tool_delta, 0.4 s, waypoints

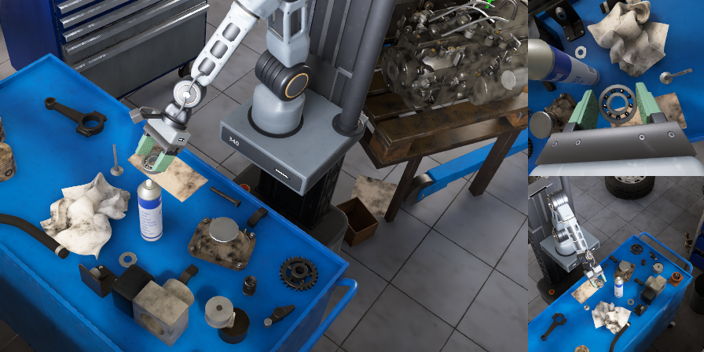R -145 1161 986, -44 78 -44, -66 6 75, 59. Camera 1308, 8 77 63, 99 -11 0

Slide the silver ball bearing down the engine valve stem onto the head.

R549621493526512458490
